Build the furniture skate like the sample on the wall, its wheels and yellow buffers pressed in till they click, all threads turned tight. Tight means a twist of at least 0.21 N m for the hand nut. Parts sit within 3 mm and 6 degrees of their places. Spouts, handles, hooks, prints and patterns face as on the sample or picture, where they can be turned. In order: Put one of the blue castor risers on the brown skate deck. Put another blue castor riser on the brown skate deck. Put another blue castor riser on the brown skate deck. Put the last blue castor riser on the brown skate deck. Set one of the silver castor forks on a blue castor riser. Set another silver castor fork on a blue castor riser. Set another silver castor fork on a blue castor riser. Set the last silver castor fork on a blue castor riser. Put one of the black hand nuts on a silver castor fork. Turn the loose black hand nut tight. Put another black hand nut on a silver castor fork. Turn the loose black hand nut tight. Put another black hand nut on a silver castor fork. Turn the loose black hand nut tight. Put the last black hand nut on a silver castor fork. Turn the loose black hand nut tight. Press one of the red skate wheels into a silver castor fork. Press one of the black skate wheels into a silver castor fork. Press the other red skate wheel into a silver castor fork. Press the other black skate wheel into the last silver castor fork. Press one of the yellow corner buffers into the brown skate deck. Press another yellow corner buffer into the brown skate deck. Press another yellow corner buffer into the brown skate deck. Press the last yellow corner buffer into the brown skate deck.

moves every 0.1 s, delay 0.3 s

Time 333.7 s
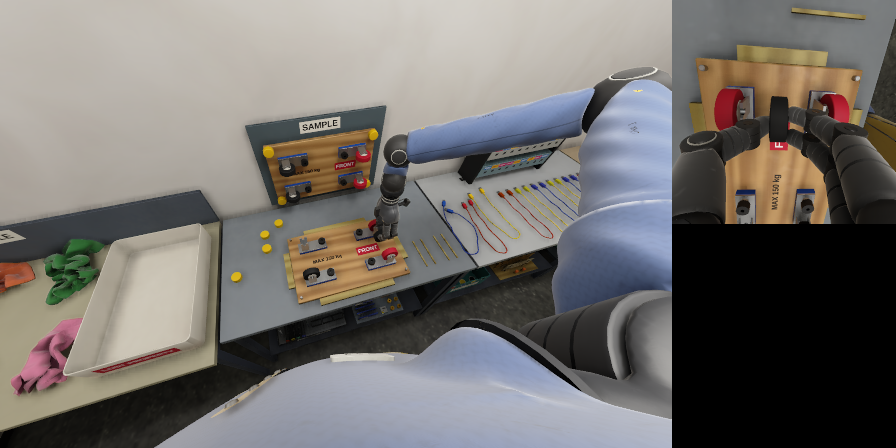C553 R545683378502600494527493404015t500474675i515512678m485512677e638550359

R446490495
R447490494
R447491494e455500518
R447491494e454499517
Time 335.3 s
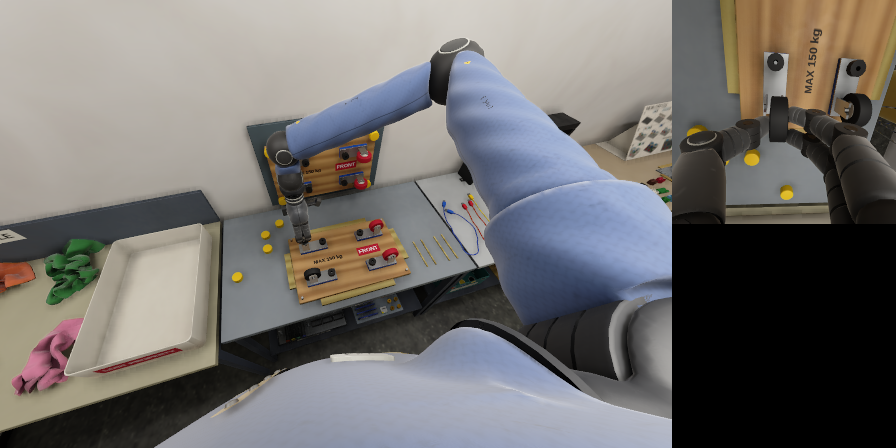C553 R470676371502600493528493404015t500474675i515512678m485512677e565546386

R506501488
R505501490
hold
hold
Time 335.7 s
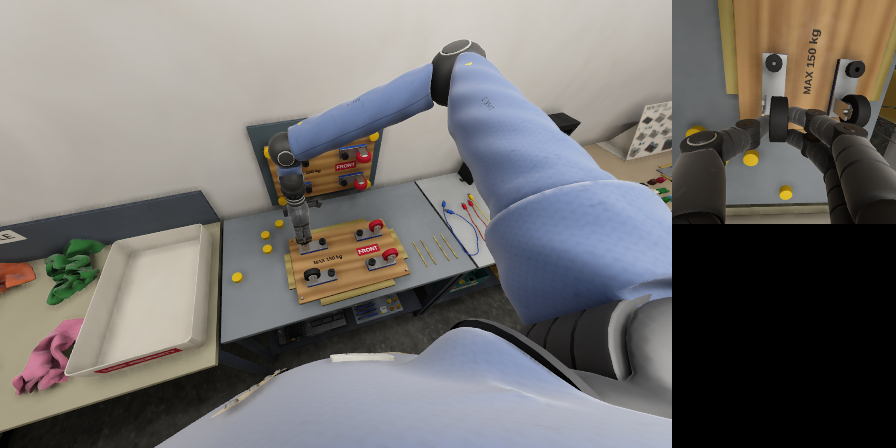C553 R471677370502600493528493404015t500474675i515512678m485512677e566546386

hold
hold
hold
R500499498
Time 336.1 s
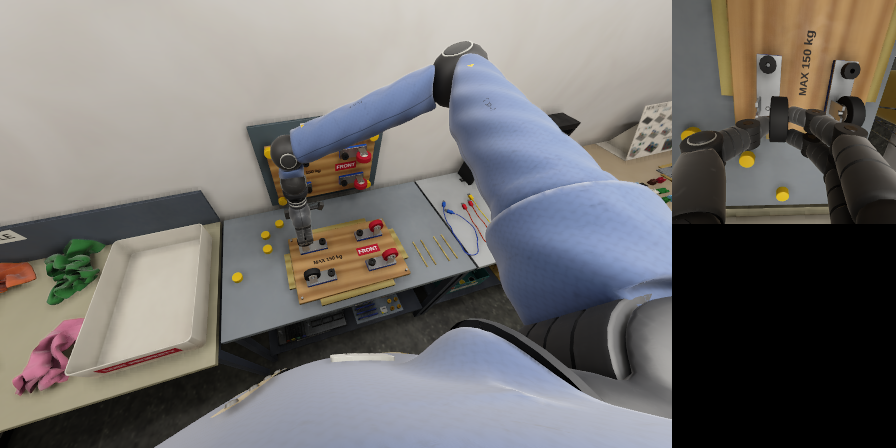C553 R471678369502600493528493404015t500474675i515512678m485512677e567547386

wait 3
R499498500
R498498502
R497499504
R497499504501500500500
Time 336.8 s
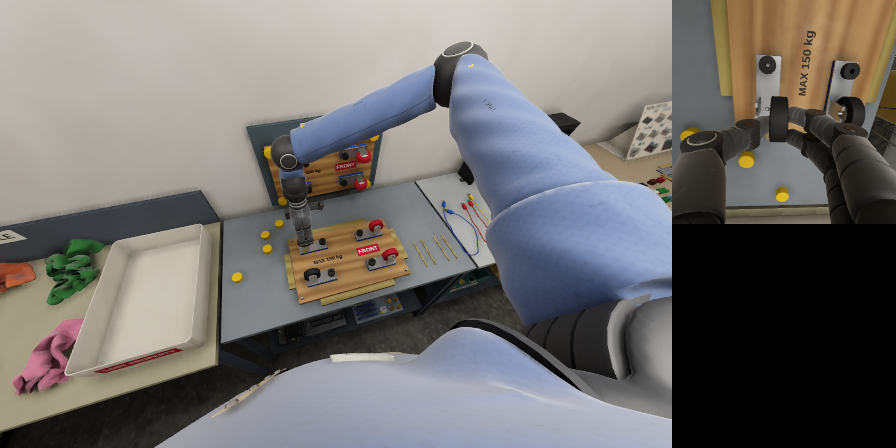C553 R472678368502600493528493404015t500474675i515512678m485512677e567547386

R497499504
R497499504501500500500
R496499504
R496499504501500500500
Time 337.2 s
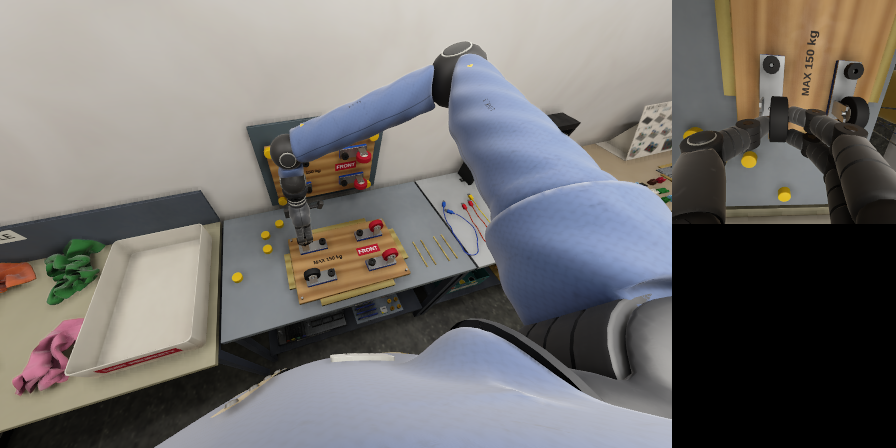C553 R471678370502600494528493404015t500474675i515512678m485512677e567547386

R497499503
R498501501
R499504499
R500505499
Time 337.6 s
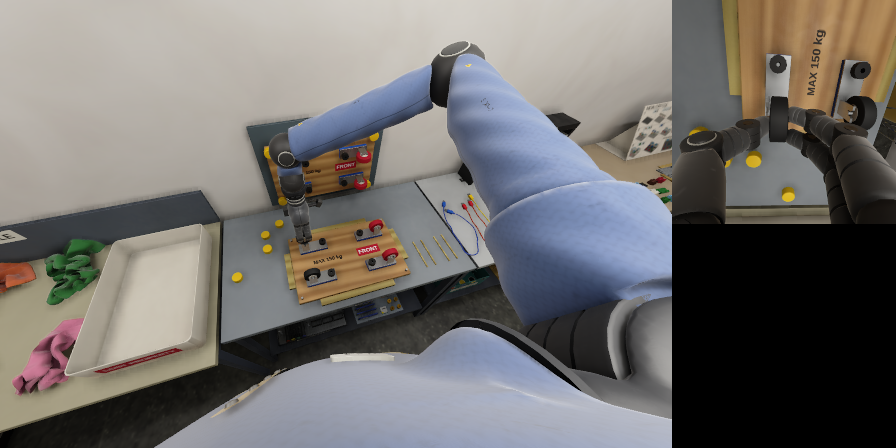C553 R470678373502600495528494404015t500474675i515512678m485512677e566547386

R500504499
R499504499
R499505498
R499505498
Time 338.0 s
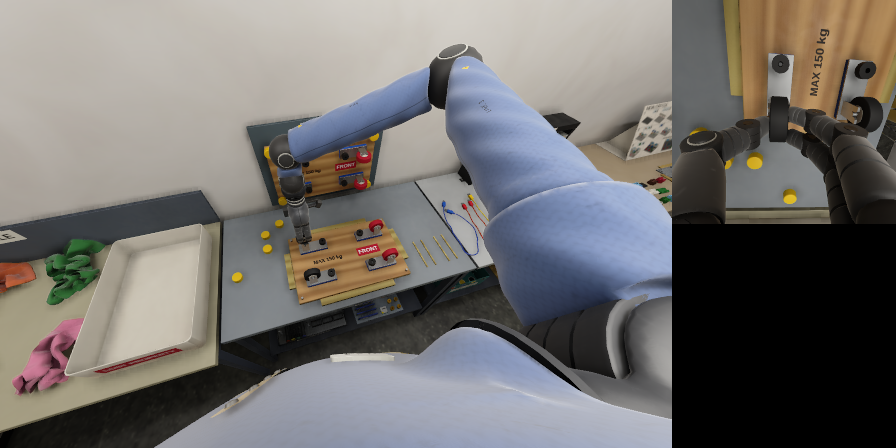C553 R470680373502600495528495404015t500474675i515512678m485512677e565548386

R500504498
R500504499
R500504499
R499504499
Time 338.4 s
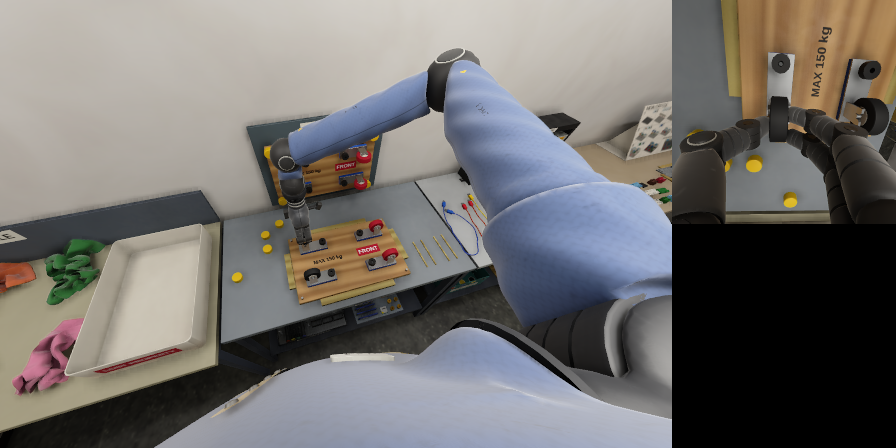C553 R469682373502600495528495404015t500474675i515512678m485512677e565550386

R499504499
R499504499
R500504499
R500504499e497502501
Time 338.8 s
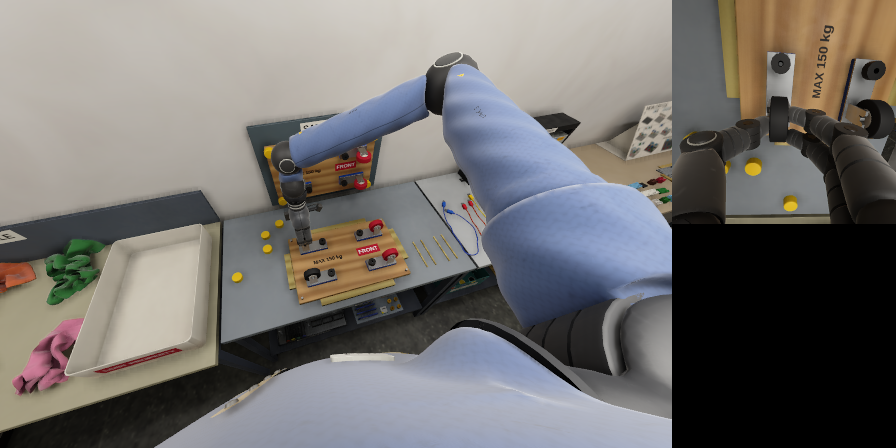C553 R469685373502600495528495404015t500474675i515512678m485512677e565552386

R499504499
R499504499
R500503499
hold
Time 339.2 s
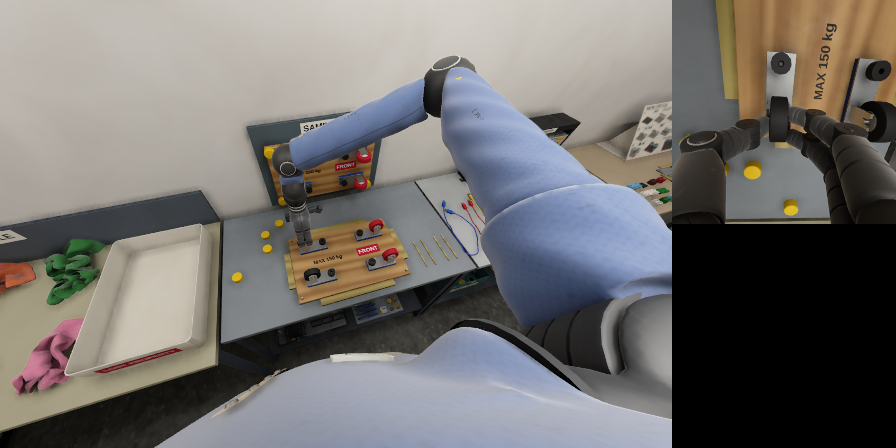C553 R470687373502600495528495404015t500474675i515512678m485512677e564552386

hold
Rt500533484i500473486m500474487
R499500499t500515495i500488495m500489495
Rt500499500i500501500m500501500
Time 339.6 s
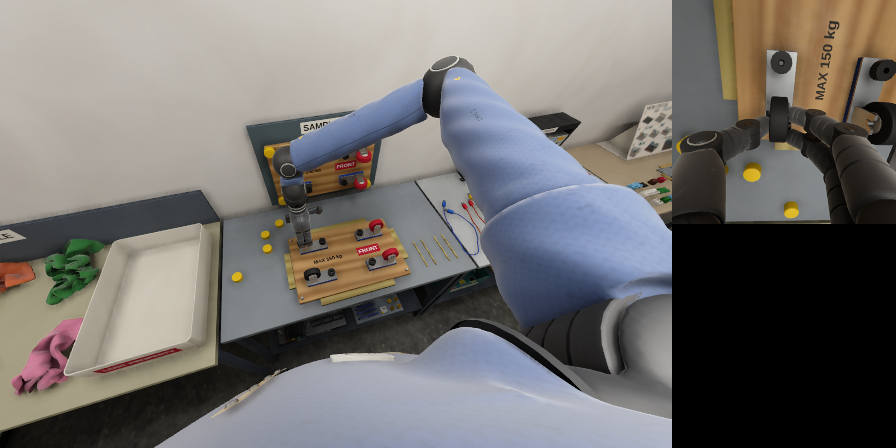C553 R470688373501600495528495404015t500474675i515512678m485512677e564553386

R500497499t500498500i500502500m500502500
R500491498t500497500i500503500m500503500
R499484499t500497500i500503500m500503500
R497480503501500500500t500494501i500512500m500512500
R496480507502500500500i500513500m500512500
R495488512502500500500t500498501i500510500
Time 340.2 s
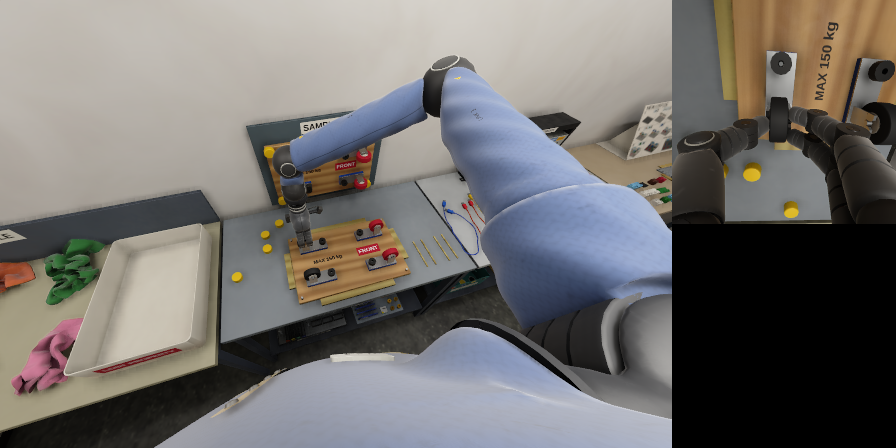C553 R470687373502600495528495404021t500471675i515514678m485514678e564552386

R494496516503500501500t500502500
R495503514503500501500t500505500m500502500
R497508509
R498509503501500500500
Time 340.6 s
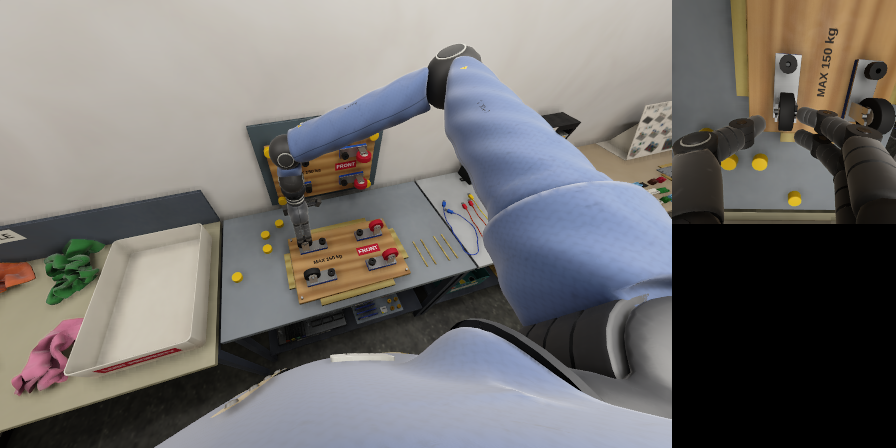C553 R468680377501600497528497404037t500466676i515526678m485525678e564548386

R499508500
R499508499
R499511499e498507500
R500514499i500501501e497507501
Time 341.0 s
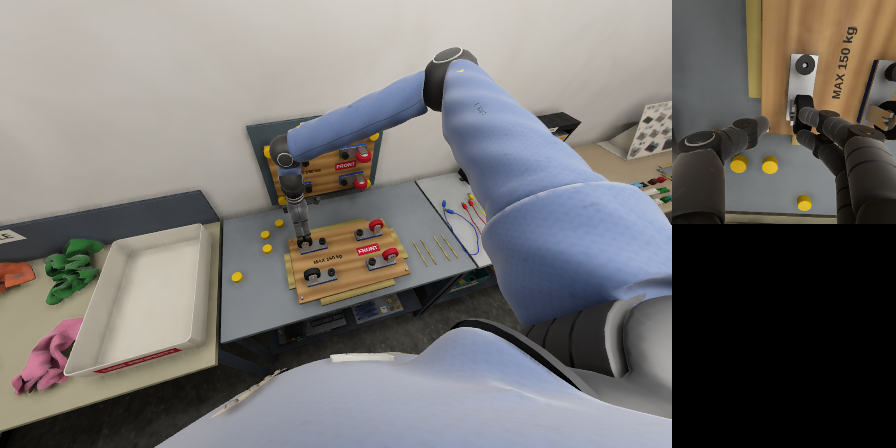C553 R467683381500600499528499404034t500471676i515527678m485527678e563550386

R500517500i500502502m500502502e499510500
Ri500503503m500503503e501513500
Ri500504504m500504504
hold
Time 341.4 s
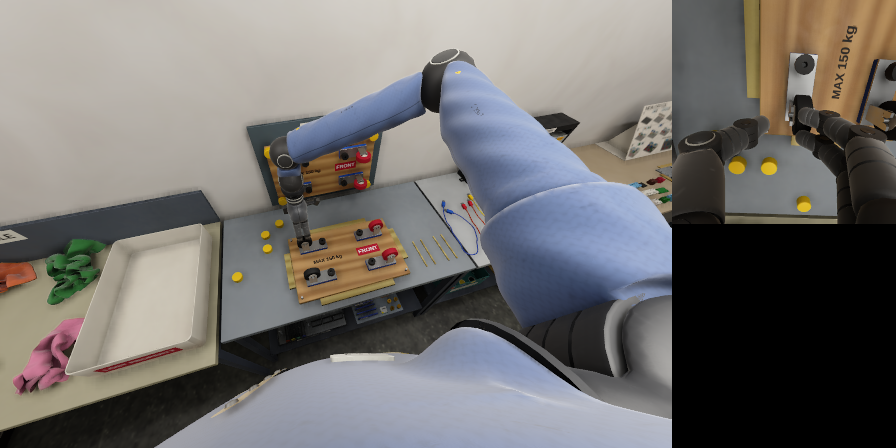C552 R467684382501600498528498404032t500471676i515526676m485526676e562550387

R500516500i500504505m500504505
R500514500t500494500i500511505m500511505
R500504499t500489500i500518505m500518505
R498494500504499501500i500520504m500520504
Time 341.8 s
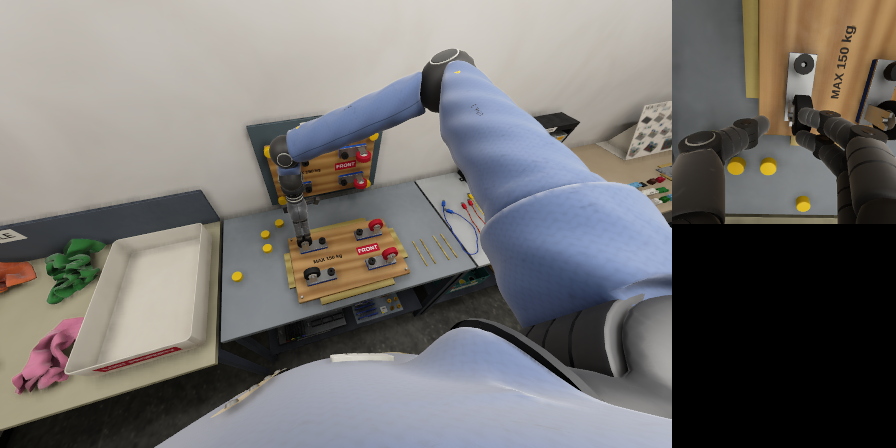C552 R467684383501600497528497404033t500471676i515526676m485526676e562550388

R491489504504492500500t500494500i500520503m500521503
R482488511504485500500i500512500m500512500
R472496520504478499500i500497498m500497498e468490500
R467509526503473499500i500492498m500492498e459496499
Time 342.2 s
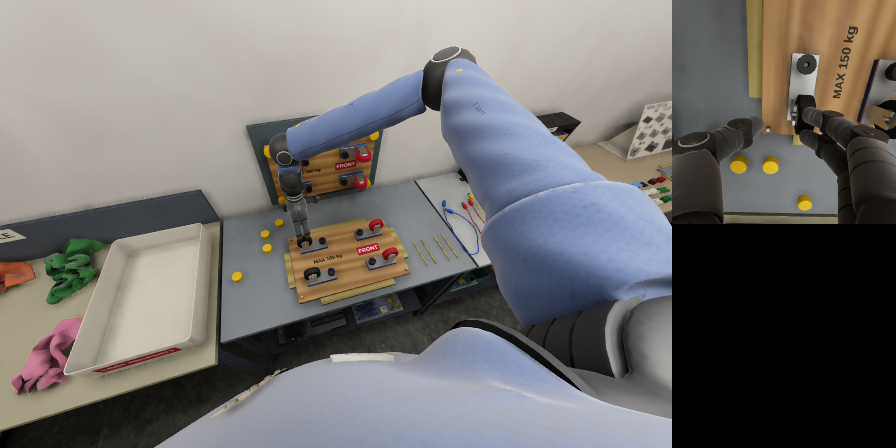C553 R467682383501600498528498404052t500462676i515537680m485536680e563549386

R465518528503472498500m500492498
R466521528503473498500
R467523527503473498500
R468523527503472498500
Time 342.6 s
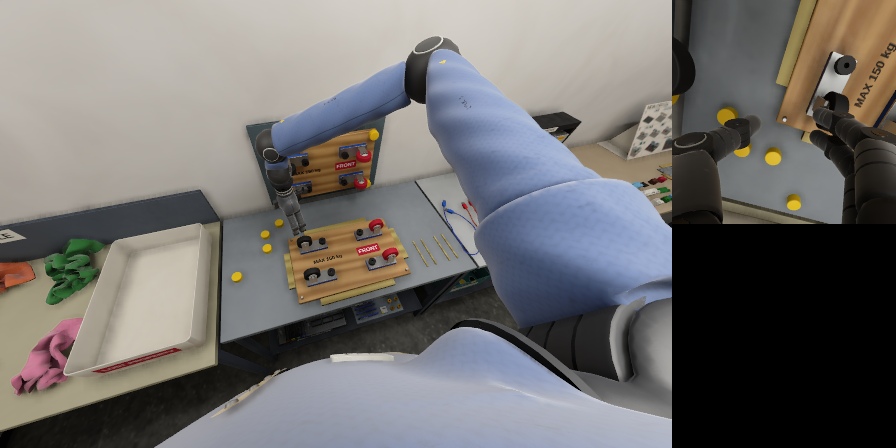C553 R456682391501600502556501417060t500460676i515543679m485543679e550545386

R470523525503473498500
R473522521503476498500
R481519514503481498500
R489514508502487499500
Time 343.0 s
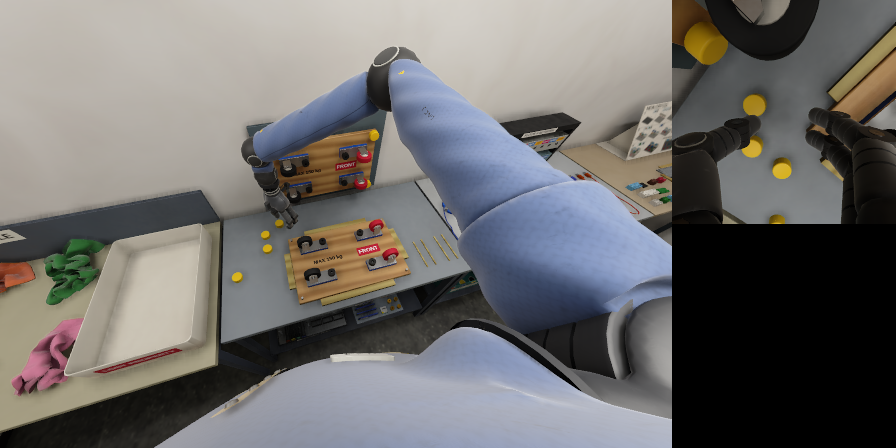C553 R442693403503600506585500447056t500460676i515539679m485539678e531549383

R496507503501493500500
hold
R500499499
hold
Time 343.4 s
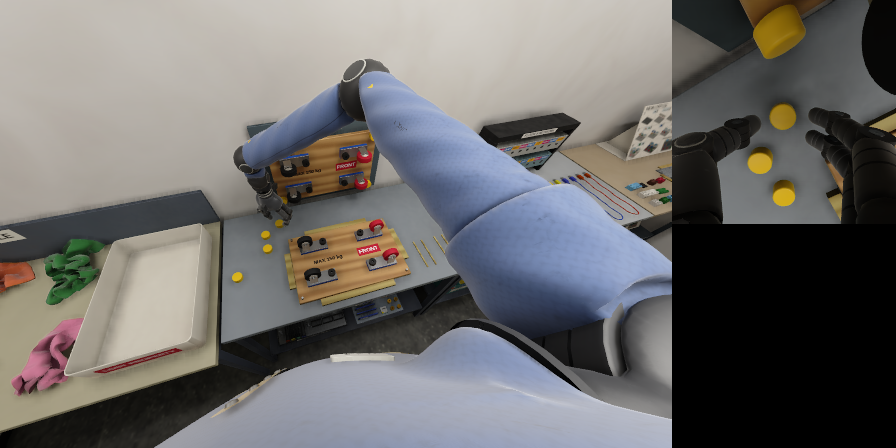C553 R434702410504599509597499474056t500460676i515539679m485539678e518553380

R499500499t500504500i500495499m500496500
R500506499t500505500i500494499m500495500
R500512499m500495500
R500515499t500509498i500493499m500493499
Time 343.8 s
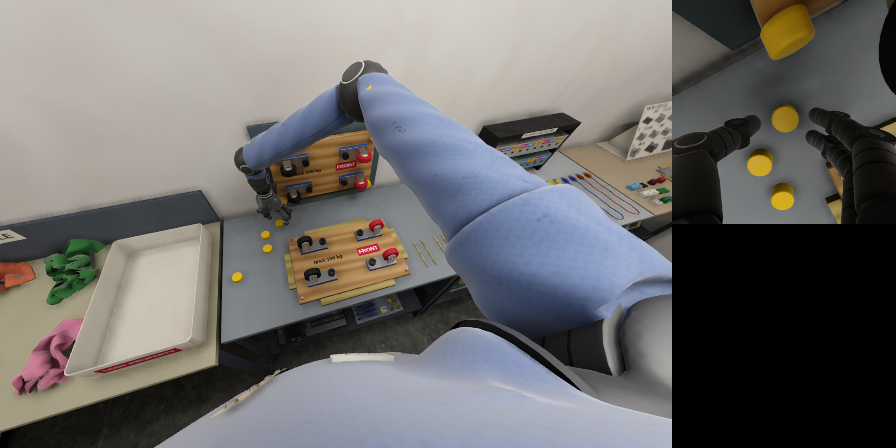C553 R434702411503599510597499476056t500460676i515539679m485539678e517553380

R500514499t500501500i500499500m500498500
R499508499
hold
R499500498m500501501
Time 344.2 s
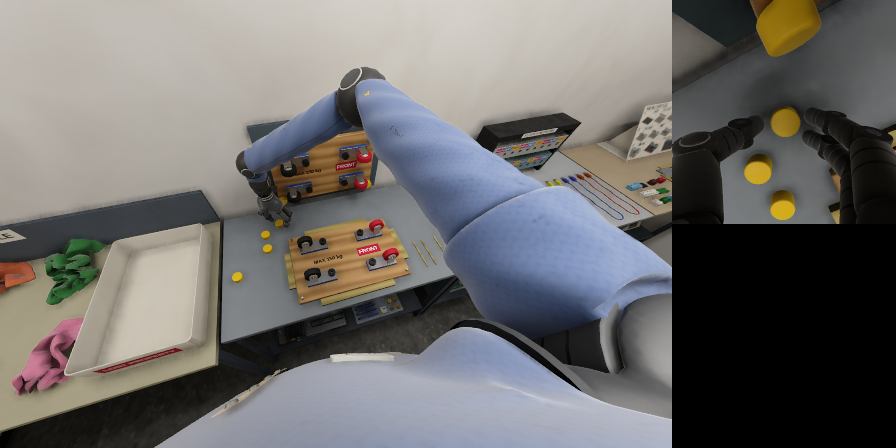C553 R434707411503599510597499476045t500466676i515533678m485533678e517557380

Rm500501500
Rt500504500i500497500m500497500
Rt500511500i500489500m500489500
Rt500511500
Rt500510500i500490500m500489500
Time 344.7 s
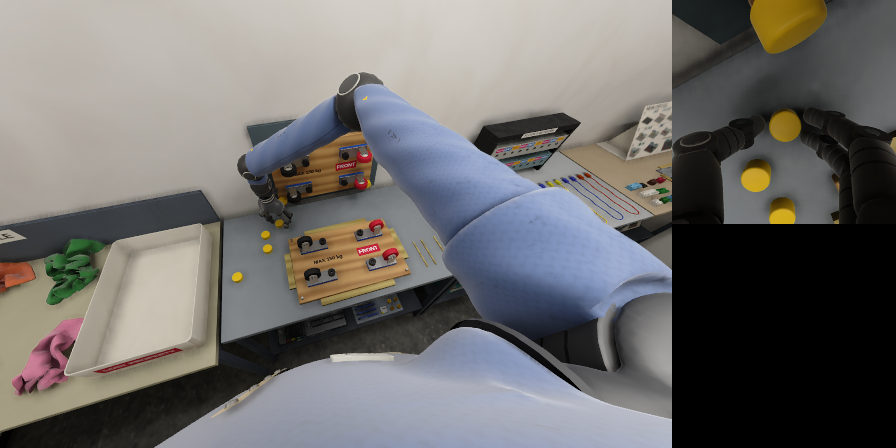C553 R434709411504599510597499476044t500466676i515533678m485532678e516558380

Rt500502498i500500499m500500499
Rt500507497i500497498m500496498
Rt500512495i500493497m500492497
hold
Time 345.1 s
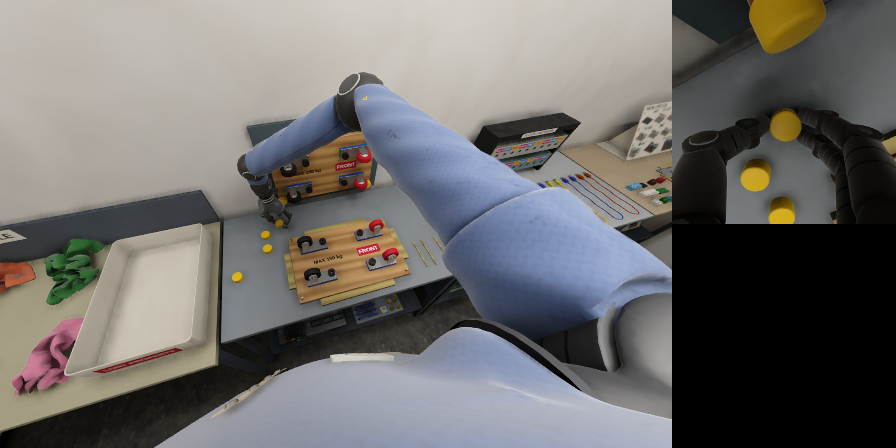C553 R434709411504599510597499476031t500472677i515526679m485527678e516558380

Rt500513496i500490497m500489497
Rt500512496
R499499498
R499492497
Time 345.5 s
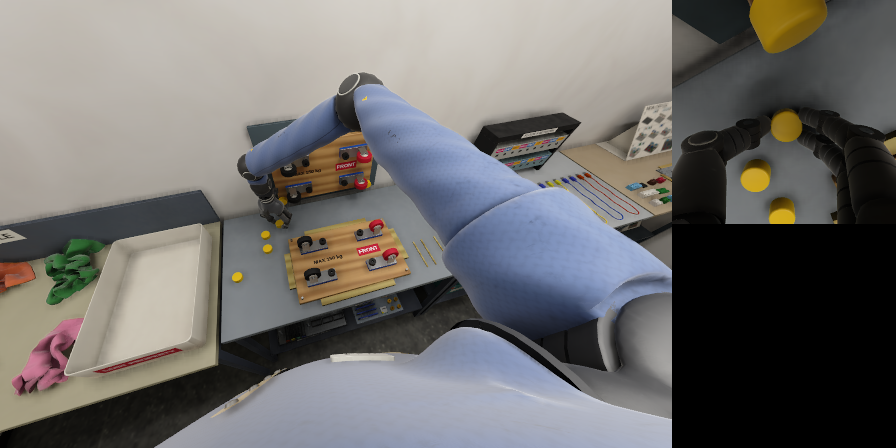C553 R434709411504599510597499476030t500474676i515526678m485527677e516558380

R500484495
R503480486e506484502
R509481476
R522485472
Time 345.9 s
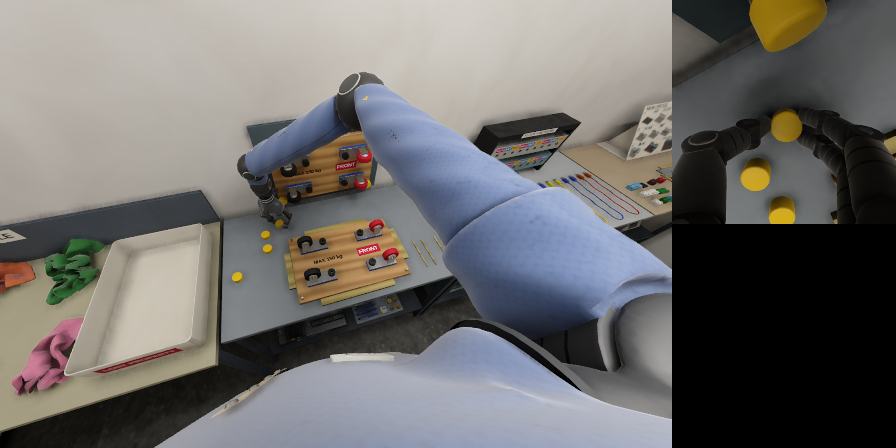C553 R434708411503599510597499476030t500474676i515526677m485527677e516558380

R535489474
R546490486e550503510
R551487499e555503509
R553487505
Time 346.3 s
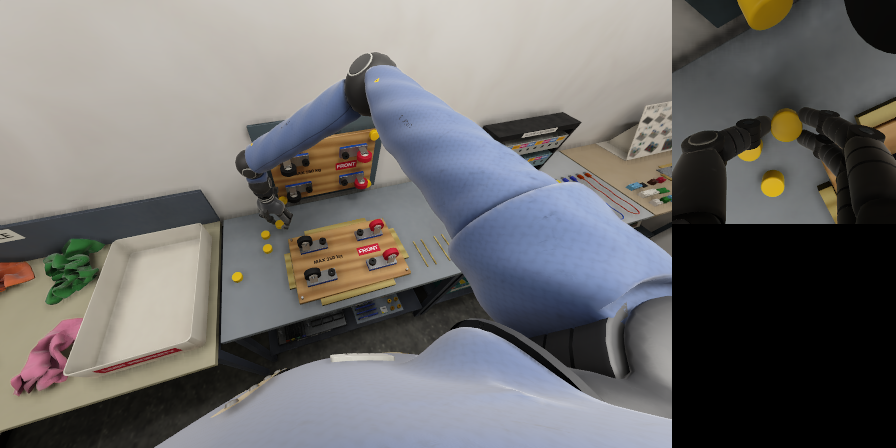C553 R439700402503599510597500476030t500474676i515526677m485527677e523549382

R552486506500500499500
R552488504
R552484505
R553486505499500499500
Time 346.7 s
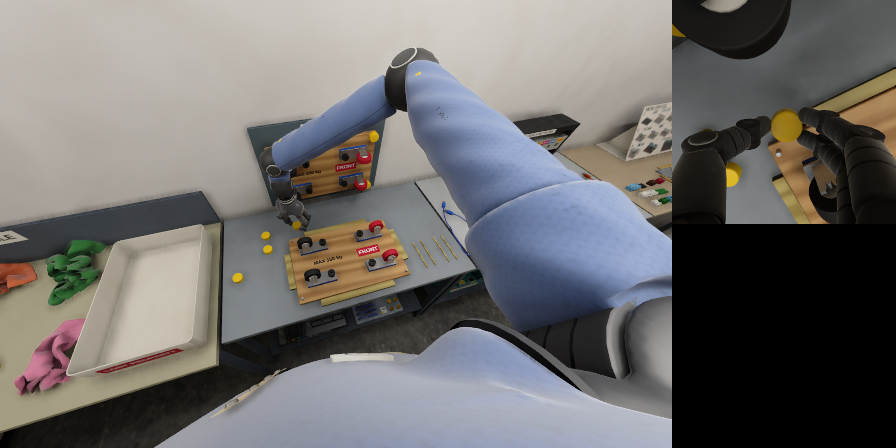C553 R460697400503599510597500476030t500474676i515526677m485527677e546549385

R553486506e545486495
R553486505
R552485505
R552484505500501499500
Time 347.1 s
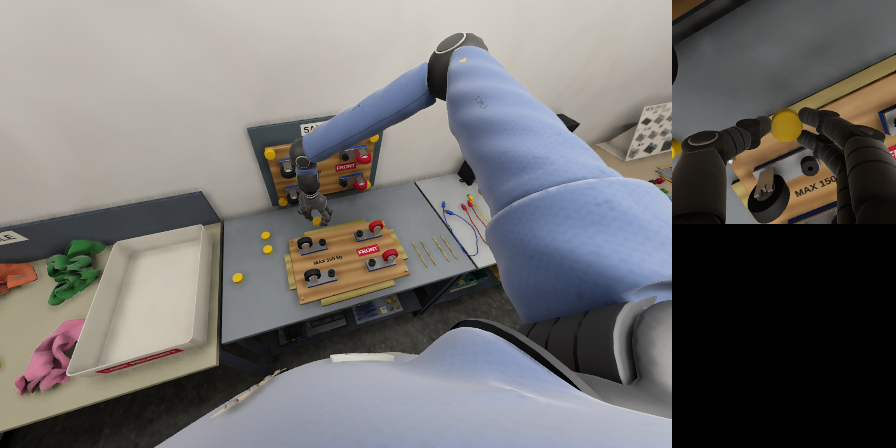C553 R483692403503599511597499476030t500474676i515526677m485527677e568542385

R552486505e543488488
R552486505
R552486505499500499500
R552486505
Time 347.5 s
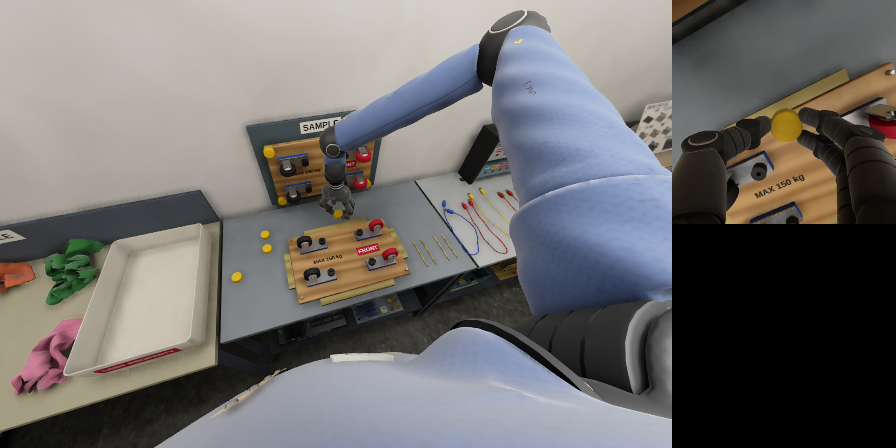C553 R506684405504599510597499475030t500474676i515526677m485527677e589534381

R551488505e553510479
R548499504500500499500e553531479
R542515503e543539482
R525532502e518535493
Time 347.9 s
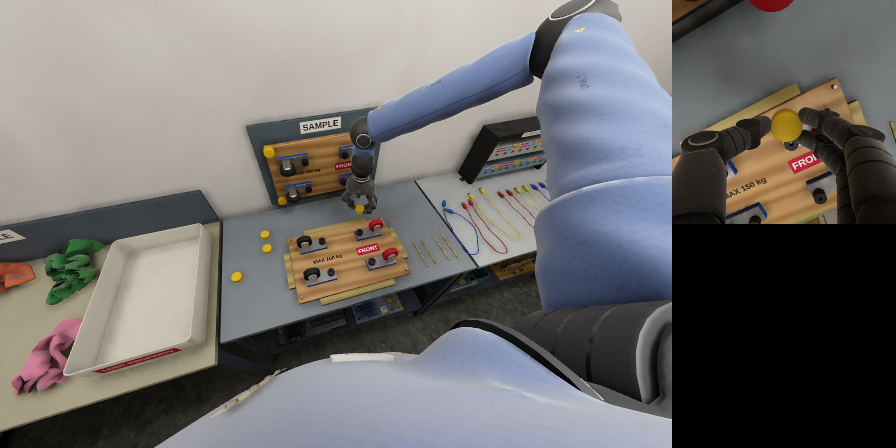C553 R529678408504599510597498475030t500474676i515526677m485527677e609529374

R508542501e500532502
R499536500e497532504
R498524499
R499511498
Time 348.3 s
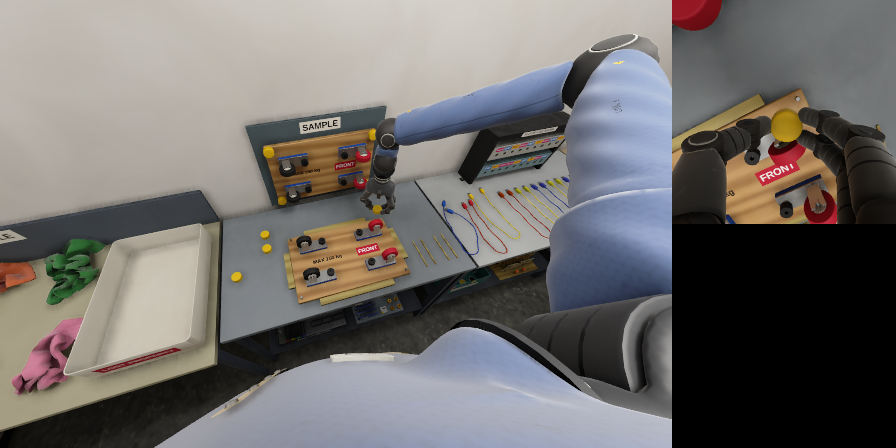C553 R545684410505599509597498475030t500474676i515526677m485527677e626541367

hold
R500498498
hold
R500499500
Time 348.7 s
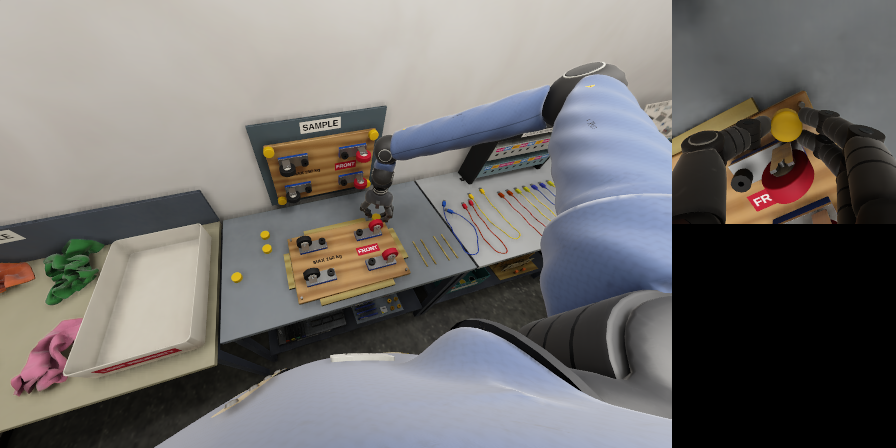C553 R546697410505599509597497475030t500474676i515526677m485527677e625551367

R504501503
R509503505499500500500
R512504506
R512504506499500500500
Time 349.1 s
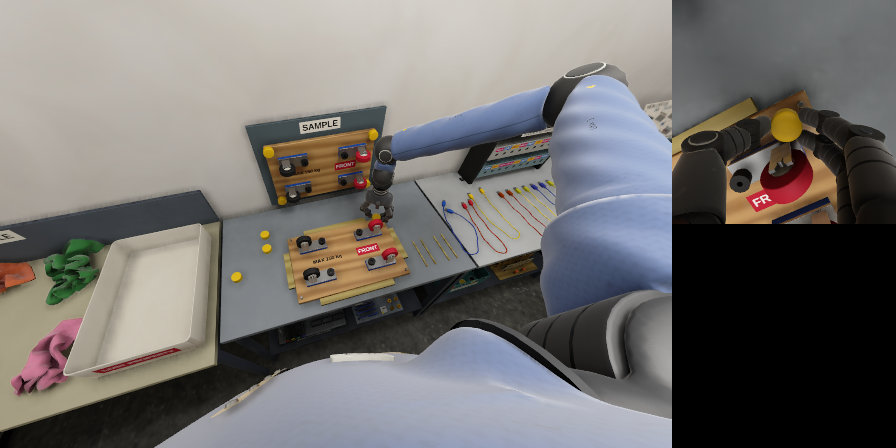C553 R546696410505599510597497475030t500474676i515526677m485527677e625551368

R509503505499500500500
R505501503
R502501501
R500501500
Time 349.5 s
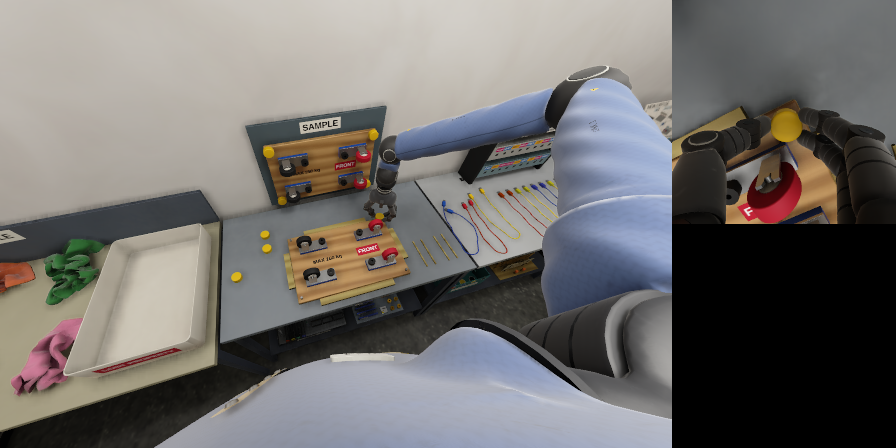C553 R551699413505600508597497475030t500474676i515526677m485527677e627552366

R499503499
R499505499
R500506499
R500505499
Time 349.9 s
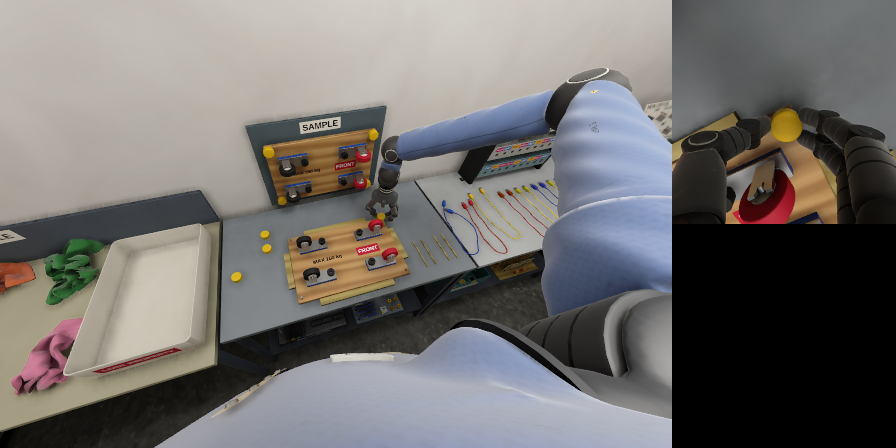C553 R553700414505600507597497475030t500474676i515526677m485527677e628553366

hold
hold
hold
R499499499t500506498i500495499m500495499
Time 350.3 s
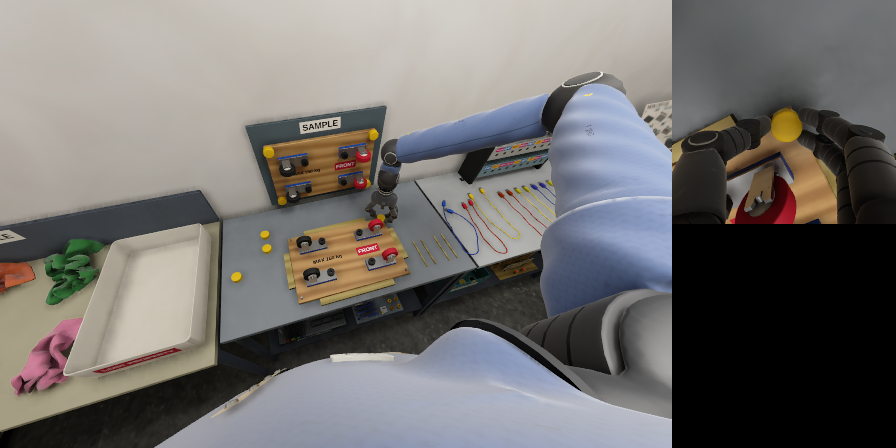C553 R553703414505600507597497475030t500474676i515526677m485527677e627554367

R499500499t500499500i500499500m500499500
Rt500498500i500502500m500501500
R499497499t500497500i500503500m500503500
R499489499t500497500i500504500m500504500
R497482499499500500500t500494500i500505500m500505500
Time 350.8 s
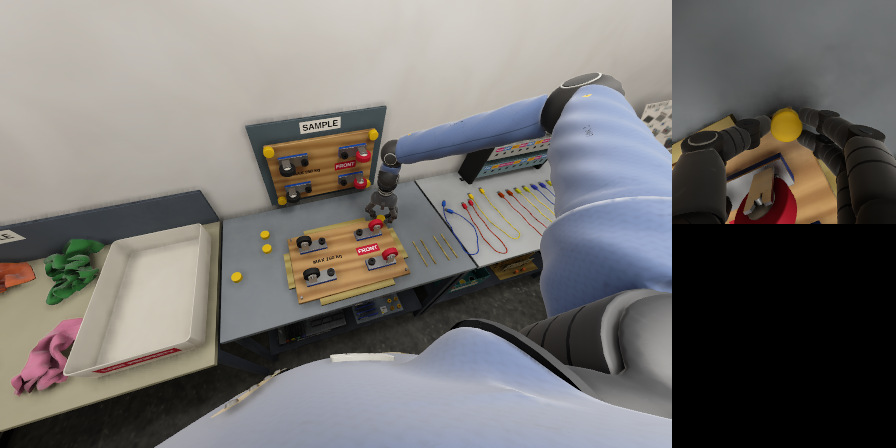C553 R553704414505600508597497475031t500473676i515527678m485528678e627555367

R490482501497500502500
R483488503495500503500m500502500
R482497503495500503500
R485504503496500503500
